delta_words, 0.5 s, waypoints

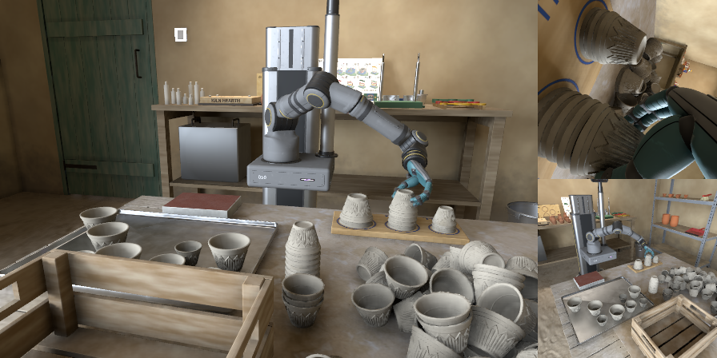R 355 287 914, -71 55 -44, 53 2 -85, 48, tips 12 7 105, 18 69 105, 4 66 105. Base. Camera 379, 0 25 97, 100 0 0

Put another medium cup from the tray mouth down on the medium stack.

R right 0 tipaway 0 open 3t500498500i500502500m500502500 B500500500
